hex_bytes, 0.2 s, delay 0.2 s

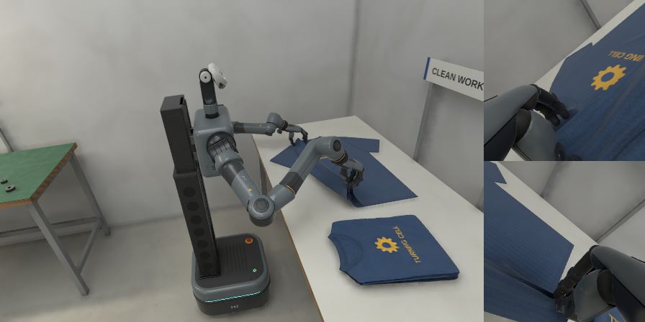R 371 727 989, -1 100 1, 99 1 14, 0, tips 15 38 123, 24 50 125, 6 51 124, -13 48 121. L 262 830 1573, 24 97 3, -96 24 -12, 55, tips 17 -12 124, 27 -84 125, 6 -84 125, -16 -84 121. Base. Camera 1655, -5 51 86, 99 11 0

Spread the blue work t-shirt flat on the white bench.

8028007F9800800800FFF8008008008008008008008008008008008007F48917D98008008005FE7FC80D800800800800800800800800800800800800800
